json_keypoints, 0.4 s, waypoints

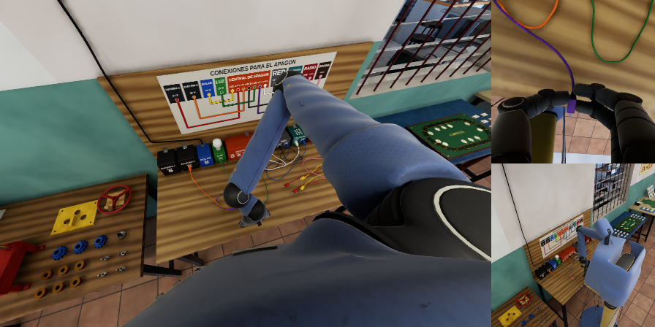R 347 -157 54, 15 -11 -98, 11 -99 13, 5, tips 0 -16 158, 15 9 160, -15 13 160. Base. Head -20 54. Camera 125 -30 878, 55 -20 -81, -34 -94 0
{"arm": {"points": [329.2, -144.0, 171.4, 346.0, -145.2, 52.0, 348.8, -169.6, 55.2], "thumb": [0.0, -16.2, 158.0], "index": [15.2, 9.2, 159.7], "middle": [-15.2, 12.8, 159.9]}, "base": [0.0, 0.0, 0.000], "head": [-0.349, 0.944]}

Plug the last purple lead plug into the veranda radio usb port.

{"arm": {"points": [344.9, -140.1, 168.2, 358.3, -166.3, 51.5, 348.2, -182.9, 55.7], "thumb": [0.0, -6.6, 153.0], "index": [15.2, 1.2, 155.3], "middle": [-15.2, 4.7, 155.9]}, "base": [0.0, 0.1, 0.001]}
